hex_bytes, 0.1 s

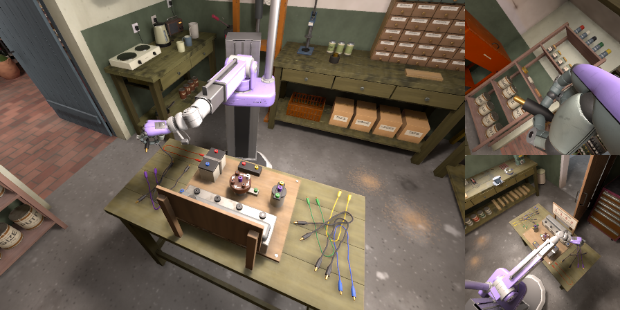R -379 609 661, -62 78 6, -75 -57 -34, 0, tips 19 33 106, 20 57 104, 7 32 71, -8 28 65, -17 31 56. Base. Camera 1762, -2 72 69, 100 2 0

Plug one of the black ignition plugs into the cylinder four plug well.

73A84E77A8037217B2FFF800800800800800800800800800800800800800800800800800800
